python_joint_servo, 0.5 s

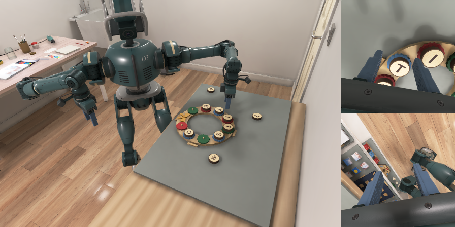R joints 99 58 -77 119 -76 105 -60, 373 -233 156, 0 0 -100, -84 -54 0, 54. L joints 86 92 -79 114 -84 96 -88, 341 436 81, -1 -4 -100, 94 -35 0, 55. Torso joints 256. Base. Camera 1196 -4 760, -78 13 -62, 21 97 -7
right.servo_j([1.719, 1.019, -1.351, 2.081, -1.323, 1.830, -1.040])
right.gripper.move(0.054)
left.servo_j([1.500, 1.601, -1.377, 1.985, -1.473, 1.678, -1.540])
left.gripper.move(0.055)
torso.move(0.256)
base.move(0.000, 0.000, 0.000)

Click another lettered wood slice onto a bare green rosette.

left.servo_j([1.445, 1.481, -1.352, 1.397, -1.490, 1.615, -1.230])
left.gripper.move(0.057)
